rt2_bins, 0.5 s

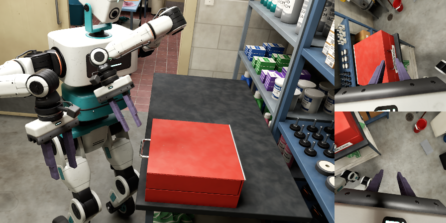R 434 -351 177, 17 3 -98, 21 -98 0, 51. L 382 -68 187, 57 14 -81, -60 -61 -52, 38. Base. Camera 1078 -620 780, -60 62 -51, 68 73 9

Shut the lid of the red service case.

0 128 128 128 128 128 128 0 129 112 166 127 127 128 0 128 128 128
